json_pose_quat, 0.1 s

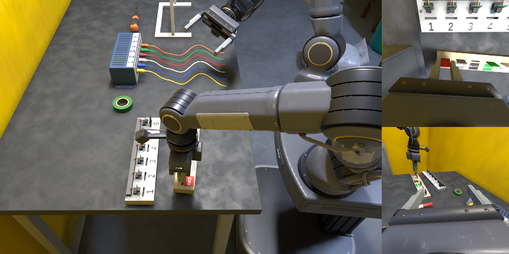R 441 -177 979, 55 82 -15, 81 -49 31, 110. L 455 230 861, 1 0 -100, 1 -100 0, 24. Camera 393 639 1517, 7 -65 -76, -99 -10 0
{"right": {"position": [0.441, -0.177, 0.979], "rotation": [0.211, -0.603, -0.458, -0.619], "gripper": 0.110}, "left": {"position": [0.455, 0.230, 0.861], "rotation": [0.000, 1.000, 0.007, 0.005], "gripper": 0.024}}

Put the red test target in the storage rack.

{"left": {"position": [0.455, 0.230, 0.859], "gripper": 0.013}}
